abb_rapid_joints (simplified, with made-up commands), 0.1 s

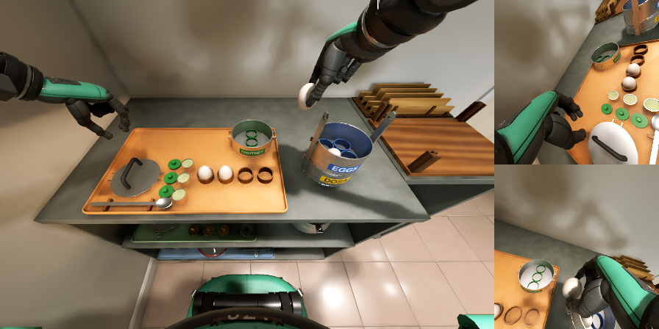R joints 105 58 -70 127 70 -89 84, 481 -132 1067, 8 24 -97, 97 -23 2, 21, tips 15 22 124, 15 72 125, 6 44 66, -10 41 59, -22 41 54. L joints 96 90 -76 116 99 -62 -9, 472 322 978, 0 1 -100, -82 57 0, 22, tips 14 -29 125, 24 -65 125, 7 -66 125, -10 -40 66, -22 -39 59. Torso joints 202. Base. Head 0 42. Camera 158 0 1243, 62 0 -79, 0 -100 0
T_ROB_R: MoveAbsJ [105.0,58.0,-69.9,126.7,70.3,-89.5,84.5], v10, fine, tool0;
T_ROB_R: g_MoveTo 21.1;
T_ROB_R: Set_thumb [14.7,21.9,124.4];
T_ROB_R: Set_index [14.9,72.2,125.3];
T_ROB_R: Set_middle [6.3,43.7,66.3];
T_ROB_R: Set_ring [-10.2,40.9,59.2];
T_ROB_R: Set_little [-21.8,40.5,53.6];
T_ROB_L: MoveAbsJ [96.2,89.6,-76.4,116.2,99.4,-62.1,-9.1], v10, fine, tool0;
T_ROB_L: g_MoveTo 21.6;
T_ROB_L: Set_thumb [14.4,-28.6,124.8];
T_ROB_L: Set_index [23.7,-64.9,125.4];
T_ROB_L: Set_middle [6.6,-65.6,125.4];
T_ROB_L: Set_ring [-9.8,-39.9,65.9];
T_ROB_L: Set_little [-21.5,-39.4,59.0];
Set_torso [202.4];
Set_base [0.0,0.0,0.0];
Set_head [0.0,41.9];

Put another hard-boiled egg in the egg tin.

T_ROB_R: MoveAbsJ [106.6,57.7,-69.8,125.5,69.0,-95.6,90.7], v150, fine, tool0;
T_ROB_R: g_MoveTo 6.3;
T_ROB_R: Set_thumb [15.4,29.1,123.1];
T_ROB_R: Set_index [15.5,65.0,124.0];
T_ROB_R: Set_middle [6.2,43.7,66.8];
T_ROB_R: Set_ring [-10.4,41.1,59.1];
T_ROB_R: Set_little [-21.3,40.6,54.3];
T_ROB_L: g_MoveTo 21.8;
T_ROB_L: Set_thumb [14.5,-28.3,124.9];
T_ROB_L: Set_middle [6.6,-65.7,125.4];
T_ROB_L: Set_ring [-9.8,-39.8,65.9];
T_ROB_L: Set_little [-21.4,-39.5,59.1];
Set_base [0.2,0.0,0.0];
